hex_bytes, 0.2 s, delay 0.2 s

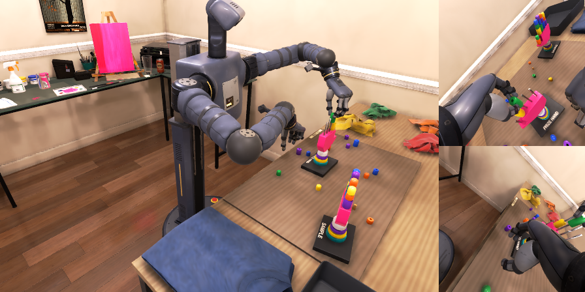R 295 564 971, 3 100 4, 65 -6 76, 52, tips 15 13 124, 24 80 125, 6 80 126, -10 40 66, -22 39 60. L 458 427 981, 0 100 -7, -45 7 89, 14, tips 16 -32 124, 24 -61 125, 6 -62 125, -10 -42 56, -22 -42 51. Base. Camera 1458, 1 51 86, 100 -1 0

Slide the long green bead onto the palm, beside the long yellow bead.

80080080080080080073D80080080080080080080080080080080080080080080080080C8BD800800800FEC800800800800800800800800800800800800800800800800800800
